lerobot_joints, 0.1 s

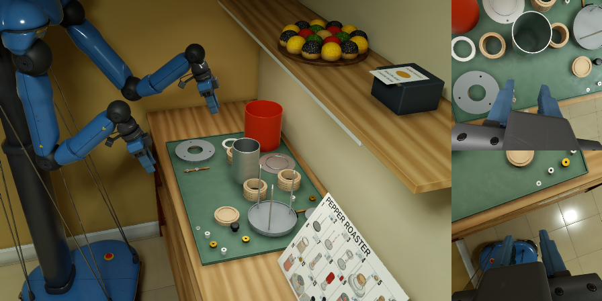R joints 6 -9 141 2 -111 -9, 402 -242 251, 37 -1 -93, 7 -100 3, 38. L joints -17 34 97 1 -111 11, 626 44 320, 32 -11 -94, -12 -99 8, 38. Torso joints 830. Base. Camera 611 -1529 1156, 3 84 -55, 100 -3 1
{"right_j1.pos": 5.9, "right_j2.pos": -8.7, "right_j3.pos": 141.4, "right_j4.pos": 2.0, "right_j5.pos": -110.8, "right_j6.pos": -9.2, "right_grip.pos": 40, "left_j1.pos": -17.3, "left_j2.pos": 33.5, "left_j3.pos": 96.9, "left_j4.pos": 0.7, "left_j5.pos": -110.5, "left_j6.pos": 11.5, "left_grip.pos": 40, "t1.pos": 830.3, "forward.pos": 0.0, "left.pos": 0.0, "turn_left.pos": 0.0}

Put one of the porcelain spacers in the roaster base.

{"right_j1.pos": 5.4, "right_j2.pos": -9.1, "right_j3.pos": 142.7, "right_j4.pos": 2.0, "right_j5.pos": -111.2, "right_j6.pos": -9.0, "right_grip.pos": 40, "left_j1.pos": -19.7, "left_j2.pos": 35.0, "left_j3.pos": 97.5, "left_j4.pos": 0.0, "left_j5.pos": -110.1, "left_j6.pos": 12.5, "left_grip.pos": 40, "t1.pos": 830.3, "forward.pos": 0.0, "left.pos": 0.0, "turn_left.pos": 0.0}
